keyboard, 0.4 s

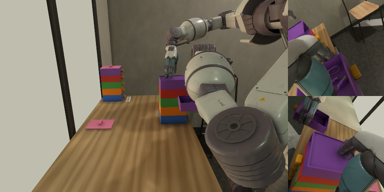R 166 229 1150, 0 100 -2, -34 -2 -94, 119, tips 21 -19 149, 30 135 151, 6 136 152. L 267 299 849, 7 100 -1, -6 -1 -100, 113, tips 21 13 152, 30 -123 156, 6 -118 154. Base. Camera 509, -1 31 95, 100 3 0

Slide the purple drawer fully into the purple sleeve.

L> d66 r28 w63 l1 x16 index 0 1 1
